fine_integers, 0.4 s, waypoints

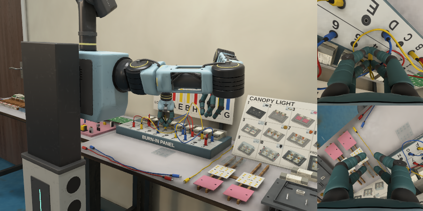R 358 -348 234, -17 12 -98, 57 82 0, 15, tips 19 -16 131, 19 16 131, -19 17 131, -19 -16 131. L 554 -18 91, 17 9 -98, -53 85 -1, 0, tips 19 3 131, 19 -6 133, -19 -8 132, -19 8 132. Base. Camera -661 -820 504, 80 56 -22, 58 -81 3
35757,-34839,23375,-8788,-28016,-971,1527,1856,-1555,13082,1857,1592,13104,-1857,1659,13087,-1857,-1635,13087,55375,-1786,9083,-8105,28364,657,0,1855,305,13112,1857,-600,13302,-1857,-773,13173,-1857,781,13202,0,0,0

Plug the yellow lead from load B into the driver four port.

35753,-34830,23376,-8786,-28016,-966,1538,1856,-1560,13069,1857,1597,13099,-1857,1665,13072,-1857,-1697,13082,55415,-1775,8289,-8105,28358,648,32,1855,-2244,11412,1857,3359,10228,-1857,2909,10435,-1857,-2934,10452,-8,-14,-4
